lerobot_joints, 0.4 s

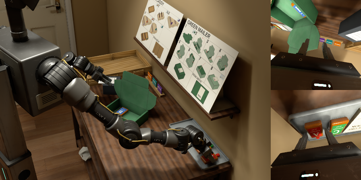R joints 28 28 25 48 -26 -50 13, 607 -646 813, 49 -19 -85, 35 94 -1, 58. L joints 22 14 -21 105 -58 -51 59, 565 68 947, 58 -51 -64, 59 80 -11, 45. Torso joints 840. Base. Camera -452 -1229 1969, 57 61 -55, 72 -69 0
{"right_j1.pos": 28.0, "right_j2.pos": 28.3, "right_j3.pos": 25.1, "right_j4.pos": 47.7, "right_j5.pos": -26.4, "right_j6.pos": -50.1, "right_j7.pos": 13.2, "right_grip.pos": 53, "left_j1.pos": 21.6, "left_j2.pos": 14.0, "left_j3.pos": -21.3, "left_j4.pos": 105.5, "left_j5.pos": -57.5, "left_j6.pos": -50.8, "left_j7.pos": 58.7, "left_grip.pos": 41, "t1.pos": 840.2, "forward.pos": 0.0, "left.pos": 0.0, "turn_left.pos": 0.0}

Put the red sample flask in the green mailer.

{"right_j1.pos": 29.3, "right_j2.pos": 28.6, "right_j3.pos": 23.7, "right_j4.pos": 43.5, "right_j5.pos": -24.5, "right_j6.pos": -47.1, "right_j7.pos": 11.7, "right_grip.pos": 53, "left_j1.pos": 21.5, "left_j2.pos": 14.0, "left_j3.pos": -21.3, "left_j4.pos": 105.5, "left_j5.pos": -57.6, "left_j6.pos": -50.8, "left_j7.pos": 58.8, "left_grip.pos": 41, "t1.pos": 840.2, "forward.pos": -0.1, "left.pos": 0.0, "turn_left.pos": 0.0}
